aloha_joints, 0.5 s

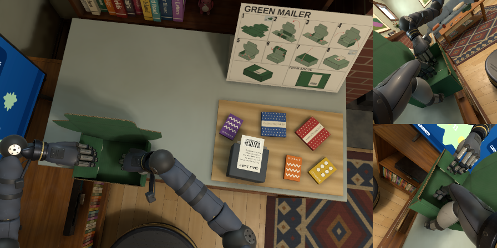R joints 50 14 -59 83 67 -72 -35, 506 49 180, 1 -5 -100, 3 100 -5, 69, tips 15 5 124, 21 89 126, 4 89 125, -12 89 122, -27 90 109. L joints 26 32 -7 84 87 -97 -73, 500 235 209, 1 -28 -96, -3 96 -28, 55, tips 15 -13 124, 21 -82 126, 4 -83 126, -13 -83 122, -27 -84 109. Torso joints 653. Base. Camera 431 -126 1214, 24 3 -97, 11 -99 0
[0.453, 0.551, -0.120, 1.472, 1.513, -1.687, -1.271, 0.57, 0.015, -0.013, 0.124, 0.021, -0.082, 0.126, 0.004, -0.083, 0.126, -0.013, -0.083, 0.122, -0.027, -0.084, 0.109, 0.880, 0.237, -1.035, 1.447, 1.173, -1.260, -0.607, 0.72, 0.015, 0.005, 0.124, 0.021, 0.089, 0.126, 0.004, 0.089, 0.125, -0.012, 0.089, 0.122, -0.027, 0.090, 0.109, 0.653, 0.000, 0.000, 0.000]

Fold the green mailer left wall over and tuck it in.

[0.470, 0.555, -0.165, 1.488, 1.453, -1.681, -1.242, 0.53, 0.016, -0.015, 0.124, 0.021, -0.081, 0.126, 0.004, -0.082, 0.125, -0.013, -0.078, 0.122, -0.027, -0.078, 0.109, 0.883, 0.224, -1.055, 1.415, 1.159, -1.271, -0.607, 0.75, 0.015, 0.005, 0.124, 0.021, 0.087, 0.126, 0.004, 0.097, 0.126, -0.012, 0.088, 0.122, -0.027, 0.090, 0.109, 0.652, 0.000, 0.000, 0.000]
